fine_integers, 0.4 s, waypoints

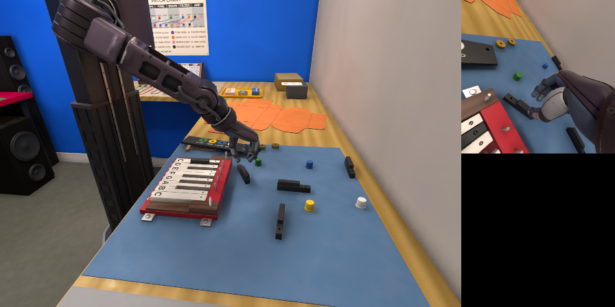R 574 -202 62, 1 0 -100, 79 61 1, 18, tips 13 24 104, 20 55 106, 6 55 105, -8 34 55, -18 33 50. Base. Camera 772 -749 374, -35 82 -46, 92 39 -2
57400,-20248,6205,13762,28151,76,1832,1254,2376,10431,1998,5471,10557,553,5466,10532,-800,3384,5523,-1793,3264,4989,0,0,0

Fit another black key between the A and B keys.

57296,-20105,2793,13865,28114,-51,1888,1254,2276,10431,1998,5571,10556,553,5566,10532,-804,3385,5537,-1778,3265,4993,-3,3,1
